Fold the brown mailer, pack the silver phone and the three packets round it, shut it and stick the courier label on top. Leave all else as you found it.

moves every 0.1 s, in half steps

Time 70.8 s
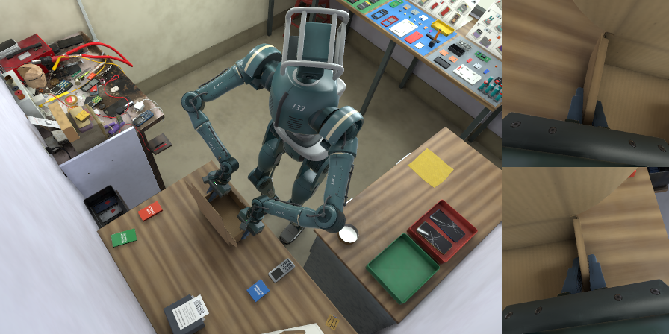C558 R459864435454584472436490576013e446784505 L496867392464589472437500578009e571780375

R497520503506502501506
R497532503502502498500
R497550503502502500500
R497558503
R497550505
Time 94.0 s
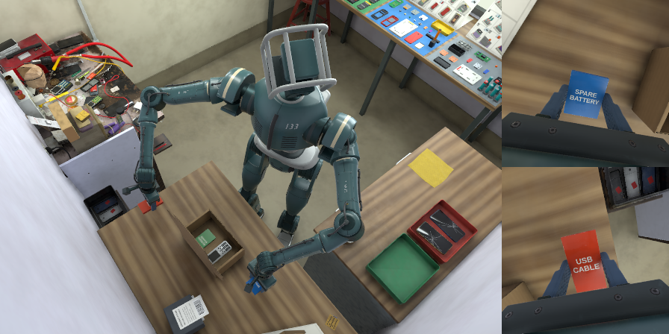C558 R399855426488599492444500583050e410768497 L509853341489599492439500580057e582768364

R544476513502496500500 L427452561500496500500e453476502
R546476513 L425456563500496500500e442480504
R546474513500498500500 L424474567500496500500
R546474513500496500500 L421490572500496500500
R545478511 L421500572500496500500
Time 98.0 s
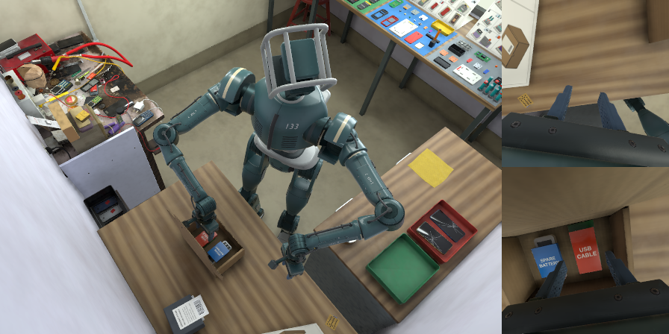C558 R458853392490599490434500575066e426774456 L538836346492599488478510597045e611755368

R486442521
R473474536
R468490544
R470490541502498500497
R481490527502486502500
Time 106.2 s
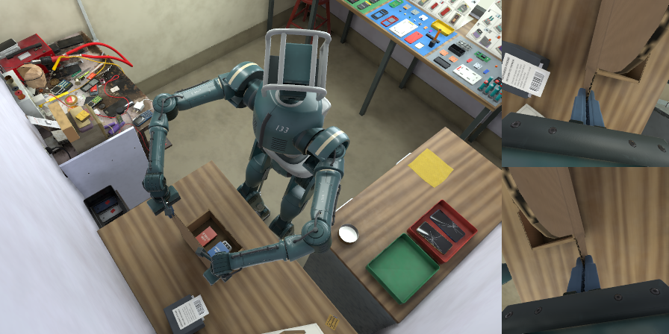C558 R428829400511598487421501439002e425762481 L475827343488598513574500567002e553757351

R509500506498532500500 L508498510500468500500
R513500505500538500500 L509500512500462500500
R513500505500538500500 L509500512502462500500
R513500505500538500500 L509500512502462500500
R513500505500538500500 L507498515502462498500e514486499
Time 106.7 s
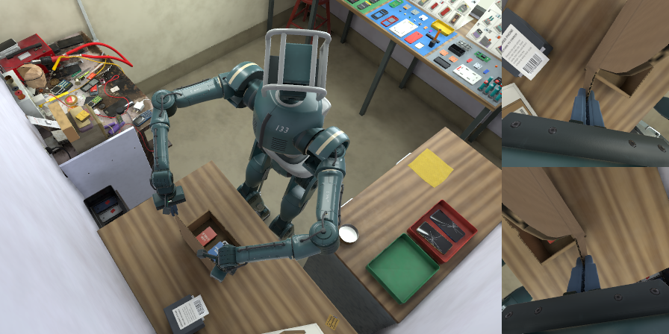C558 R431829402506598483406500466002e423761484 L477827346484598508550501587002e559756350

R515500503500538500500 L507500515502460500500e506486499
R515502503498538500500 L505500515500460500500
R515502501498538500500 L503500516500462500500
R515502501498538500500e502490498 L503500516500462500500
R516502501500536500500 L503500516500462500500
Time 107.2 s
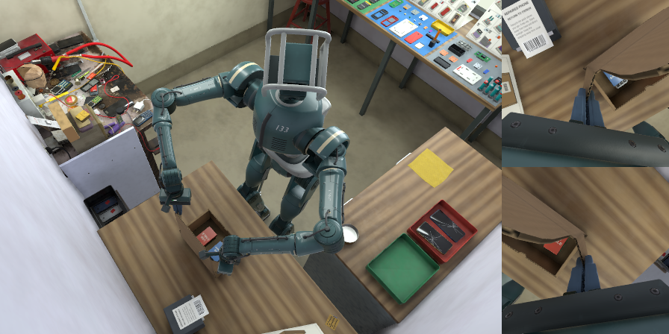C558 R435829402498598481400499505002e423759485 L479827350481598501512502599002e561753349

R516502501498536500500 L503502516500462500500
R516502501497538503500 L503502516500464502500
R518504498495538503500 L504502518499464504500
R518504498495536503500 L502504518499462504500
R518506498493536504500 L502504518499462506500e494492501
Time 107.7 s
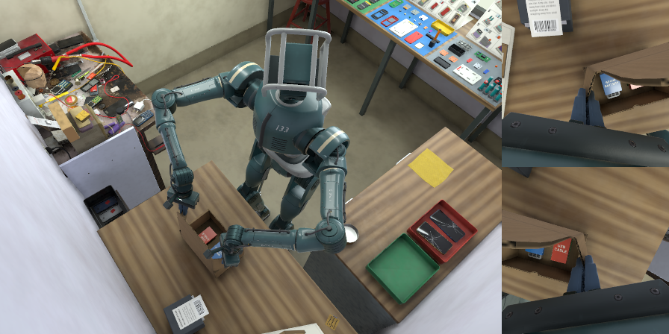C558 R440829402489597480408497539002e424758483 L479828354478597492477503597002e562751349

R518506498493536504500 L502504518499462506500
R518506498493536504500 L502504520499462506500
R518508498491536504500 L502504520498464509500
R516508499489536504500 L500506518498466511500
R516510499487536505500 L500508518499466513500
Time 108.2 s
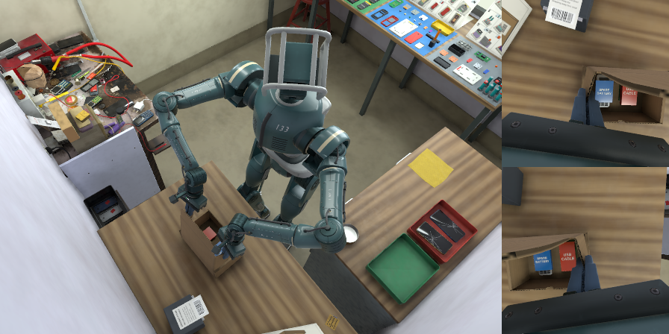C558 R444830402477594477426499568002e425758480 L480829359473594480445502584002e562751349

R516510497487534507500e506506482 L500508518499464513500
R518512498485532507500e508506480 L502510518497468513500e490504502
R516514501484528510500 L506512517495472515500
R518520506481518516500 L512518518490482521500
R517526513478508523500 L516524517483490524500
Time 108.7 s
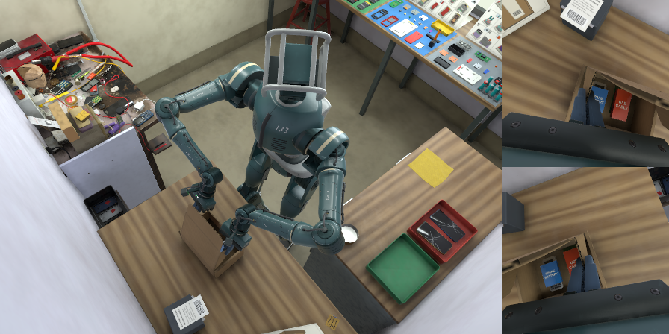C558 R449834402460586468444505583002e427761476 L481833364462585464427496568002e561754349

R518530517477502527500 L518528517479496525500
R515532515480500529500 L517530513479500525500
R512532516482498530500 L519530510478504523500
R509530514485496528500 L518528508477506519524
R504520509491496516500e513518485 L511518506488504511500
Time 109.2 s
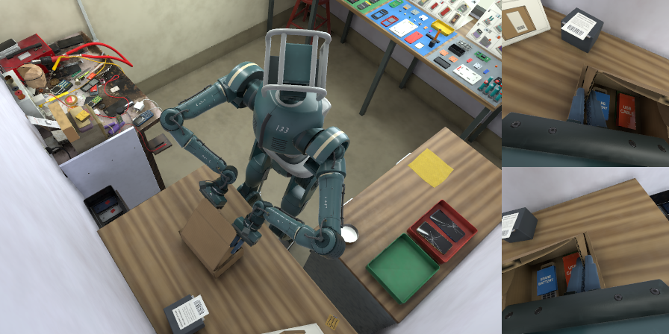C558 R453841406441564451440507580002e430770472 L486840367443564449430495571011e564768349

R501510504
hold
R500504502502502500500 L500502500
hold
hold
hold
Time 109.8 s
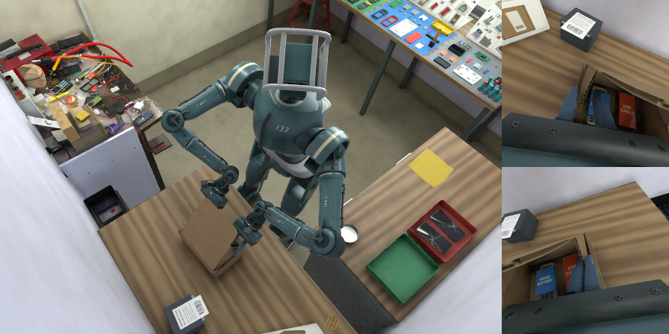C558 R453841406441563450440507580002e431770470 L486840367443564449430494571026e564768349

L503496503
L525472521
L547450537498504500503
L545462519492514500500
L532488489485526499504e582502499
